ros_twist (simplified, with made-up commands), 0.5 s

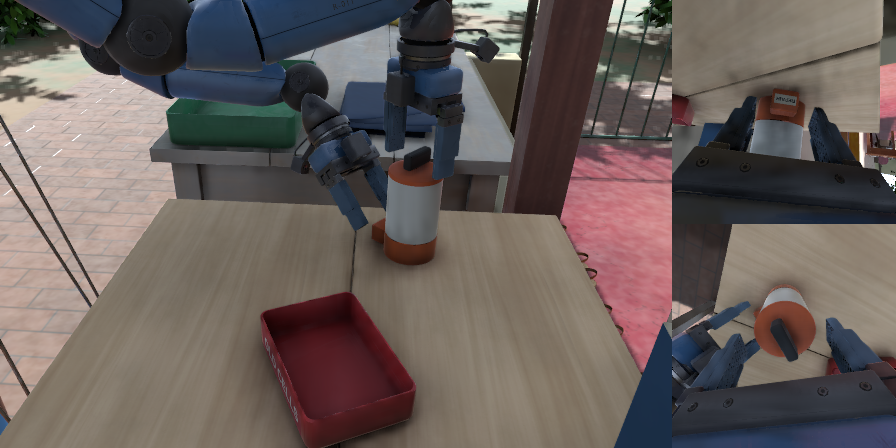R 675 -125 154, 2 0 -100, 39 -92 0, 94. L 632 -71 37, 42 -57 -71, 81 59 0, 63. Base. Camera 466 -804 457, 12 85 -51, 99 -14 1

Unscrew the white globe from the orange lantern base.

right_twist: {linear: {x: 0.001, y: -0.001, z: -0.081}, angular: {x: 0.00, y: 0.02, z: -0.12}}
right_gripper: {position: 0.094}
left_twist: {linear: {x: 0.016, y: -0.022, z: -0.027}, angular: {x: 0.00, y: 0.00, z: 0.00}}
left_gripper: {position: 0.063}
cmd_vel: {linear: {x: 0.000, y: 0.000}, angular: {z: 0.000}}
